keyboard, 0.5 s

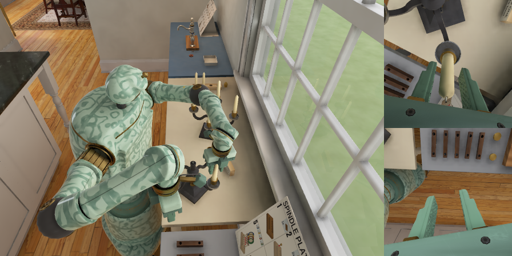R -62 631 347, 0 100 0, 32 0 -95, 34. L 97 779 605, -7 100 6, 95 4 32, 34. Base. Camera 1023, 0 68 74, 100 0 0

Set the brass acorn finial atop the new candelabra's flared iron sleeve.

L> d4 r68 w5
